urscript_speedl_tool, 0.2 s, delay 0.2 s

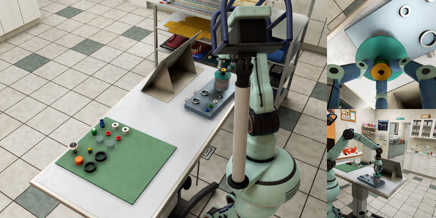R 332 1069 1610, 1 100 0, -99 1 12, 26, tips 0 -22 146, 18 11 146, -17 10 146. Base. Camera 1225, 0 64 76, 100 0 0

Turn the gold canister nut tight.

speedl(in_tool([0.001, -0.005, 0.000, 0.00, 0.01, 1.95]), a=5)
rq_move(236)
set_thumb([0.000, 0.000, 0.000])
set_index([0.000, 0.000, 0.000])
set_middle([0.000, 0.000, 0.000])
set_base([0.000, 0.000, 0.00])
